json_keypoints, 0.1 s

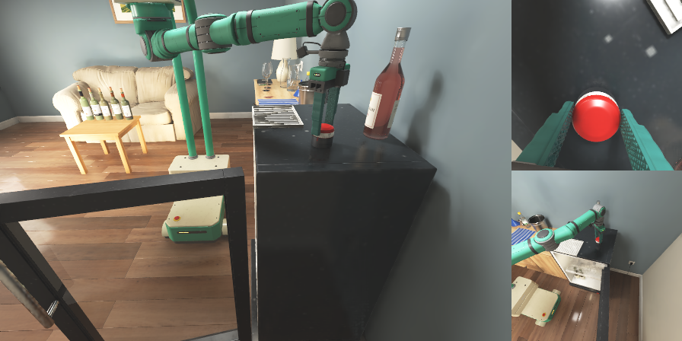R 597 612 1050, 0 0 -100, -71 71 0, 61. Camera 1239 405 1298, -86 1 -52, 2 100 -1
{"arm": {"points": [596.8, 611.8, 1170.3, 625.3, 583.2, 1050.3, 568.2, 640.5, 1050.3]}}

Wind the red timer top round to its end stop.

{"arm": {"points": [596.6, 611.9, 1156.7, 616.2, 582.3, 1036.7, 577.1, 641.6, 1036.7]}}
